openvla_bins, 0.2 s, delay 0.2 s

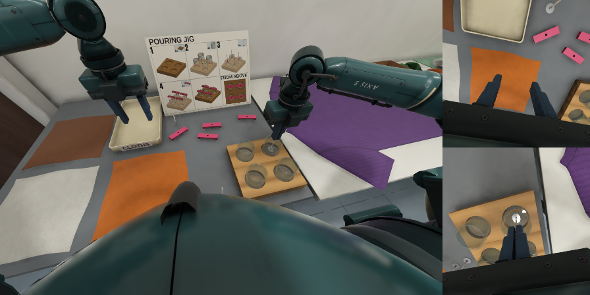R 175 -38 469, 0 62 78, 98 -16 13, 2. L -226 -83 396, 0 62 79, 98 -15 12, 51. Base. Head -12 52. Camera 446, 0 -62 -78

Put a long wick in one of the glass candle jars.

128 128 129 128 128 128 9 128 128 128 128 128 128 119 128 128 128 128 128
